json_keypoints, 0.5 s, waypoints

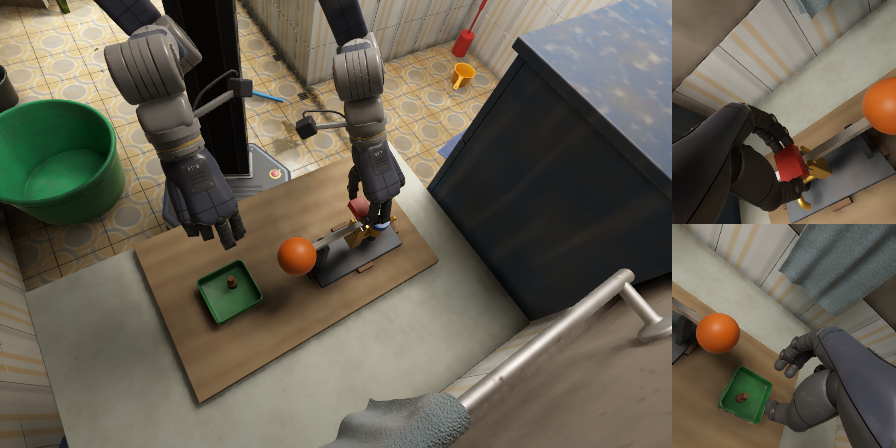R 531 73 248, 0 0 -100, 91 42 0, 34, tips 15 22 125, 24 72 125, 6 71 126, -10 40 66, -21 39 59. L 484 315 200, 0 0 -100, -91 -42 0, 35, tips 15 -19 124, 23 -70 125, 6 -69 125, -10 -43 56, -22 -42 51. Base. Camera 805 140 783, -44 18 -88, 12 98 15
{"right": {"points": [531.1, 72.6, 367.7, 506.5, 61.3, 247.7, 555.8, 84.4, 247.8], "thumb": [14.8, 22.1, 124.7], "index": [24.1, 71.7, 125.3], "middle": [6.0, 71.3, 125.5], "ring": [-10.2, 40.3, 65.7], "little": [-21.2, 39.2, 59.4]}, "left": {"points": [484.5, 314.7, 320.2, 458.9, 303.1, 200.3, 508.9, 326.2, 200.1], "thumb": [15.4, -19.4, 124.2], "index": [23.4, -69.5, 125.1], "middle": [6.0, -69.3, 125.0], "ring": [-10.4, -42.6, 55.6], "little": [-22.1, -42.2, 50.8]}, "base": [0.0, 0.0, 0.000]}

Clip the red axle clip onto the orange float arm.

{"right": {"points": [530.2, 72.5, 368.1, 505.8, 61.2, 248.0, 554.8, 84.2, 248.2], "thumb": [14.6, 22.0, 124.7], "index": [24.3, 71.9, 125.3], "middle": [5.9, 71.4, 125.5], "ring": [-10.2, 40.4, 65.0], "little": [-21.5, 39.2, 58.7]}, "left": {"points": [496.7, 318.9, 306.2, 478.8, 310.5, 186.2, 515.1, 327.2, 186.2], "thumb": [16.0, -36.9, 120.4], "index": [22.7, -61.5, 123.2], "middle": [6.3, -61.7, 122.0], "ring": [-10.7, -42.8, 55.3], "little": [-21.7, -42.2, 50.8]}, "base": [0.0, -0.1, 0.000]}
